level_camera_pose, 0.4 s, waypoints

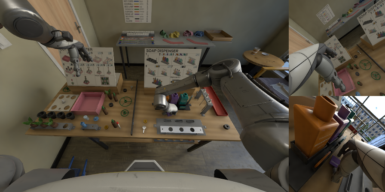R 198 684 388, 0 100 0, 98 0 21, 27, tips 15 20 122, 17 81 123, 7 47 80, -11 44 71. L -284 262 405, 0 100 0, 0 0 -100, 104, tips 9 10 133, 25 -112 135, 6 -113 135, -11 -113 131. Base. Head 0 50. Camera 687, 0 77 64, 100 0 0
R550671347500600500598500521027t500500500i500500500m500500500r500500500 L429566351500600500500500400104t500500500i500500500m500500500r500500500 B500500500 E500500

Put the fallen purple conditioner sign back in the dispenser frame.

R549671347500600500598500520019t501506500i501494500r500500499 B500501500
